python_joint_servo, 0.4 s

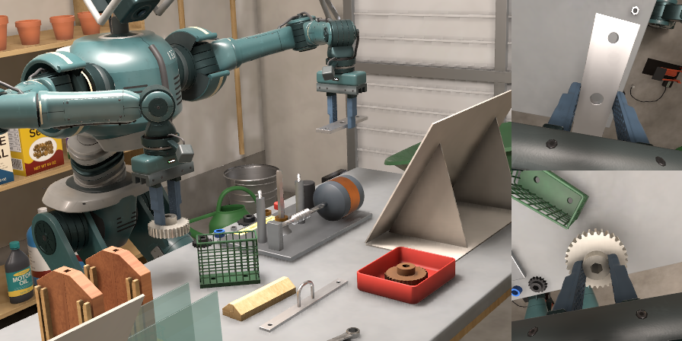R joints 104 63 -103 112 -84 88 -129, 420 -288 125, 1 0 -100, -5 -100 0, 28. L joints 109 68 -100 111 100 -96 -48, 409 323 171, -1 0 -100, -100 1 1, 40. Torso joints 312. Base. Camera 1487 -1333 625, -61 75 -27, 78 62 -6
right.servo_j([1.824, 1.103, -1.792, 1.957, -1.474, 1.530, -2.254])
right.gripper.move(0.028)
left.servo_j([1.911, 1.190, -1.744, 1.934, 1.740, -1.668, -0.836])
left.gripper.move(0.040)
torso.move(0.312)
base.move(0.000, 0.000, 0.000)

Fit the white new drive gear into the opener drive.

right.servo_j([1.847, 0.816, -1.741, 1.883, -1.387, 1.533, -2.058])
right.gripper.move(0.000)
left.servo_j([1.914, 1.190, -1.741, 1.933, 1.744, -1.672, -0.836])
left.gripper.move(0.030)
torso.move(0.311)
